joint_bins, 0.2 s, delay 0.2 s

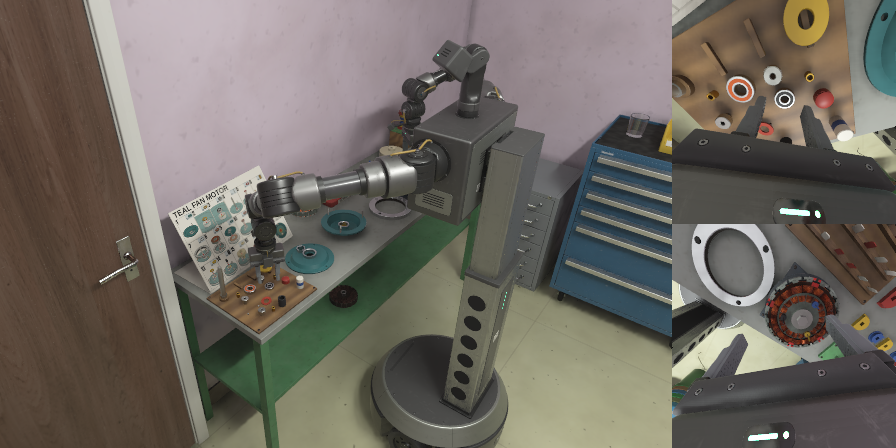R joints 110 54 -123 125 -70 1 -70, 420 -360 184, 0 0 -100, 73 -68 0, 110. L joints 89 56 -122 93 -57 -3 -91, 471 462 44, 0 0 -100, -61 -79 0, 49. Torso joints 803. Base. Camera -494 1378 1121, 50 -67 -55, -80 -60 0

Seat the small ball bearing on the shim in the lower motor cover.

128 128 128 128 128 128 128 255 121 126 128 123 134 127 126 114 128 128 128 128
